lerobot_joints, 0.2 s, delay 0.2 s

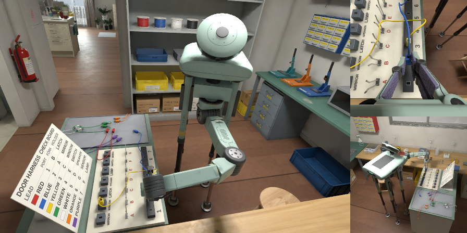R joints -21 88 84 81 58 102 96, 654 -239 101, -54 -19 -82, -33 94 0, 13. Torso joints 614. Base. Camera 1217 -108 861, -84 -7 -54, -13 99 7
{"j1.pos": -21.1, "j2.pos": 88.3, "j3.pos": 83.6, "j4.pos": 80.6, "j5.pos": 57.6, "j6.pos": 101.8, "j7.pos": 95.9, "grip.pos": 11, "t1.pos": 613.8, "forward.pos": 0.0, "left.pos": 0.0, "turn_left.pos": 0.0}

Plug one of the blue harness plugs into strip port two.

{"j1.pos": -21.0, "j2.pos": 88.9, "j3.pos": 84.3, "j4.pos": 80.6, "j5.pos": 57.3, "j6.pos": 101.3, "j7.pos": 96.2, "grip.pos": 0, "t1.pos": 612.5, "forward.pos": -0.1, "left.pos": 0.0, "turn_left.pos": 0.0}
